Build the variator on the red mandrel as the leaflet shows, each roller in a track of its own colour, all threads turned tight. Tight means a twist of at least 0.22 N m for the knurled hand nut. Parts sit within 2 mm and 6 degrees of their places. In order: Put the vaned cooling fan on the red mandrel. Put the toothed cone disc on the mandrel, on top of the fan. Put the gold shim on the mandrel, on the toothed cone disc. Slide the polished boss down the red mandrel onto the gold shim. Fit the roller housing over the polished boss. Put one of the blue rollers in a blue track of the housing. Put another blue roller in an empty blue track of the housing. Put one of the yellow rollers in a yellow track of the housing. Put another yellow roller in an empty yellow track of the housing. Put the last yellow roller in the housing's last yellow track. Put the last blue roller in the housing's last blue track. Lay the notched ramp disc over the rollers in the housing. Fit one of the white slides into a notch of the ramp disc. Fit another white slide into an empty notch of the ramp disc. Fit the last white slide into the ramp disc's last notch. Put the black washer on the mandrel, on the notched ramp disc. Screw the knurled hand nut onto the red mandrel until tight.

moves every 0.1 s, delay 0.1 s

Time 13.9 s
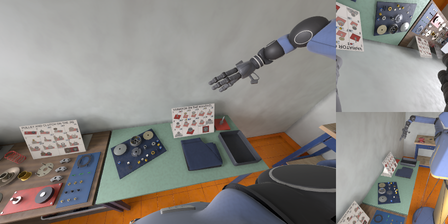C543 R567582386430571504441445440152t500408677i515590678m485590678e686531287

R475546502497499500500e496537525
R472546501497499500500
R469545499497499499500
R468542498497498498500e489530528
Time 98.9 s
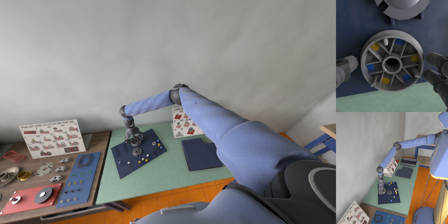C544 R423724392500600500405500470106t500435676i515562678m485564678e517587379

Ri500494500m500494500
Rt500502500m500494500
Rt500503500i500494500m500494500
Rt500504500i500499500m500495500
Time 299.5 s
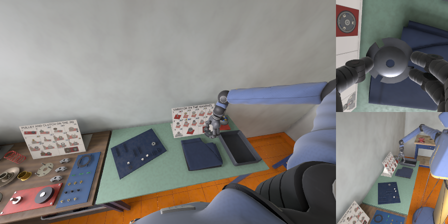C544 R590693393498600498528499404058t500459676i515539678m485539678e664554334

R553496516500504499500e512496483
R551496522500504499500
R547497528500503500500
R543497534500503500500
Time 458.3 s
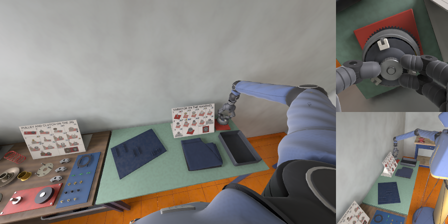C544 R639703447500600500406500533026t500472659i515520659m485521660e649570347

R500483492498491500500t500502499i500501500m500501500
R500490488497488500500t500502500i500502501
R500496487497486500500
R500499487497484500500m500501500
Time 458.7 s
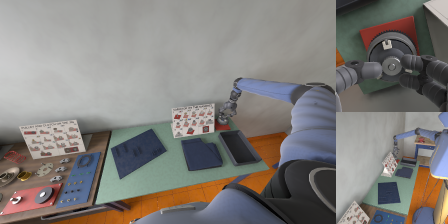C544 R640697445500600498403500522024t500475658i515521659m485522660e651567346

R500499487497484500500
R500500487497485500500
R500500487497485500500e495499505
R499499489497488501500e494499506
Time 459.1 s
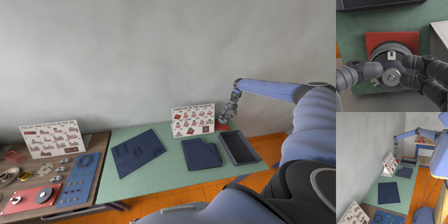C544 R640698440501600494400501499024t500476659i515522660m485522660e652566345

R499498492498491501500
R499498495499495500500
hold
hold
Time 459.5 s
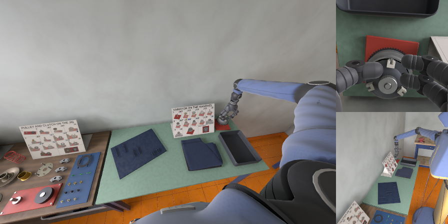C544 R640698437501600492401500486024t500476659i515522660m485523660e652565345

hold
R500504498t500502500i500499500m500499500
R501510497500499500500t500504499i500497499m500497499
R500513497t500502500i500499500m500499500
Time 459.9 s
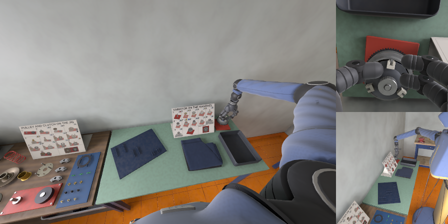C544 R640700437501600491401500485023t500477659i515522660m485522660e652565345

R500510498t500503499i500497499m500497499
R500509498t500499500i500501500m500500501
R500507498
hold
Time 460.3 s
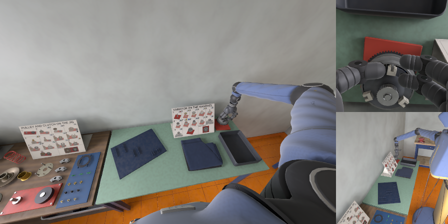C544 R641705436501600491401500485019t500479658i515520659m485520660e651568346

hold
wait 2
Rt500504500i500496500m500495499
Rt500505500
Ri500496501m500495500
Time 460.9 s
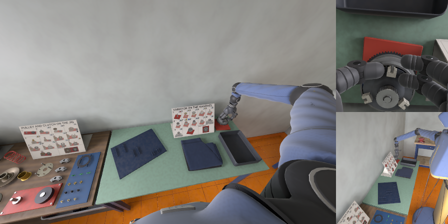C544 R641705436501600492401500485020t500478658i515521660m485520660e651568346

Rt500503500i500496500m500495500
Rt500503500i500495500m500495500
Ri500495500m500495500
Rt500503500i500495500m500500499
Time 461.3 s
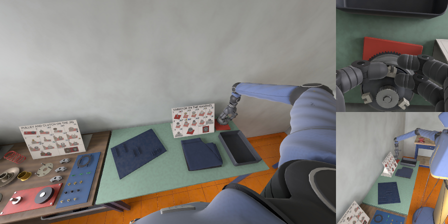C544 R641705436501600492401500485009t500483658i515516660m485514660e650568346

Rt500499500i500495500m500501500
Ri500495500
Rt500500499i500500499
Rt500503499i500500499m500498499
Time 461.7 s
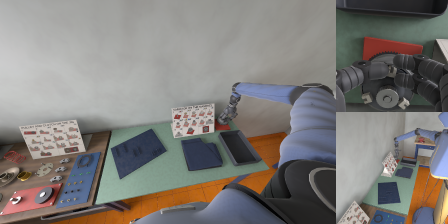C544 R641705436501600492401500485006t500483659i515510660m485514660e651568346

hold
hold
Rm500497499
Ri500499500
